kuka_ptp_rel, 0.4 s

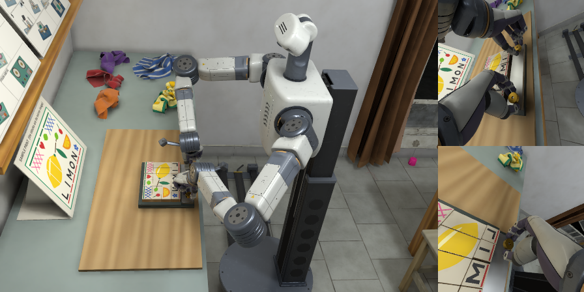R joints 84 11 -115 102 87 -102 -166, 393 -84 855, -1 0 -100, -16 -99 0, 27, tips 15 26 124, 24 68 125, 6 67 125, -10 40 66, -21 39 60. L joints 60 53 -92 125 49 -44 18, 394 87 855, 0 0 -100, -47 88 0, 26, tips 15 -27 125, 24 -67 125, 7 -68 125, -10 -40 66, -22 -39 59. Torso joints 728. Base. Camera 471 1316 2029, -11 -79 -61, -99 8 7

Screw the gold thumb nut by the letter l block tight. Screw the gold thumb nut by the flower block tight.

R: PTP_REL {A1 -0.07, A2 0.24, A3 0.11, A4 -0.09, A5 0.25, A6 -0.01, A7 0.36}
R: GRIP(5.6)
R: SET_thumb({thumb_x 0.5, thumb_y 8.1, thumb_z -1.4})
R: SET_index({index_x -0.4, index_y -4.1, index_z -0.8})
R: SET_middle({middle_x 0.0, middle_y -5.1, middle_z -0.8})
L: PTP_REL {A1 0.32, A2 -0.32, A3 -0.32, A4 -0.46, A5 0.91, A6 0.43, A7 -1.34}
L: GRIP(5.2)
L: SET_thumb({thumb_x 0.9, thumb_y -12.6, thumb_z -4.1})
L: SET_index({index_x -1.3, index_y 5.3, index_z -1.7})
L: SET_middle({middle_x -0.5, middle_y 5.5, middle_z -2.2})
